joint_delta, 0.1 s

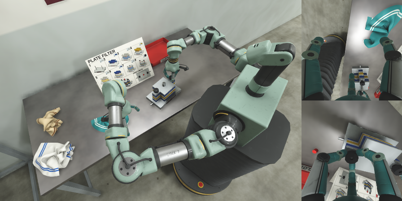R joints 90 26 -83 106 -129 119 146, 467 -80 126, 1 0 -100, 29 96 0, 27, tips 0 -21 146, 19 9 146, -18 12 146. L joints 108 62 -91 105 -123 127 21, 448 362 209, 0 0 -100, 93 38 0, 142, tips 0 82 147, 71 -41 147, -71 -41 147. Torso joints 350. Base. Camera 83 548 913, 39 -41 -82, -77 -63 -5

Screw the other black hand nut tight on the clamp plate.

R500500500501500502503503t500497500i502501500m497500500 B500500500
